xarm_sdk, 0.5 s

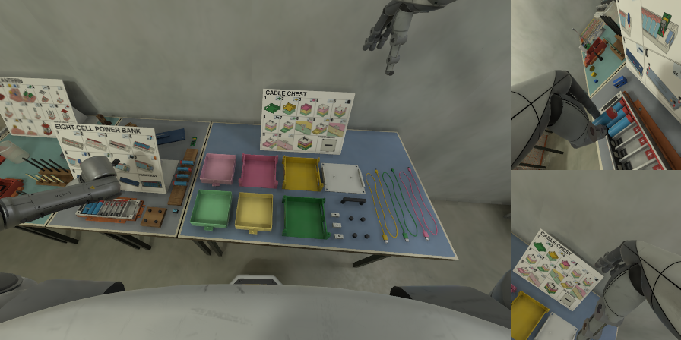R 630 -292 557, 0 0 -100, 100 0 0, 104, tips 9 -10 133, 25 112 135, 7 113 135, -11 113 131. L 455 658 91, -21 18 -96, -5 -98 -17, 4, tips 16 -36 134, 17 -65 135, 7 -48 68, -11 -47 60. Base. Camera 127 2 788, 57 1 -82, 1 -100 0
right.set_servo_cartesian([629.9, -292.0, 557.5, -179.9, 0.0, 90.0])
right.set_gripper_position(850)
right.move_thumb(8.8, -10.0, 133.1)
right.move_index(24.9, 112.3, 134.9)
right.move_middle(6.5, 112.7, 135.3)
right.move_ring(-11.4, 113.1, 131.3)
left.set_servo_cartesian([455.3, 657.7, 91.2, -170.0, 12.3, -1.0])
left.set_gripper_position(33)
left.move_thumb(16.2, -36.4, 133.9)
left.move_index(16.9, -64.7, 134.8)
left.move_middle(7.4, -48.5, 67.8)
left.move_ring(-11.2, -46.6, 60.2)
base.move(0.0, 0.0, 0.0)

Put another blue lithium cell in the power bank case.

right.set_servo_cartesian([629.9, -292.1, 557.0, -179.9, 0.0, 90.0])
right.move_thumb(8.8, -9.9, 133.1)
left.set_servo_cartesian([455.6, 657.1, 53.2, -169.9, 11.9, -1.2])
left.set_gripper_position(0)
left.move_thumb(16.2, -52.9, 127.9)
left.move_index(19.2, -49.1, 130.1)
left.move_middle(7.4, -48.0, 68.1)
left.move_ring(-11.2, -46.7, 60.3)
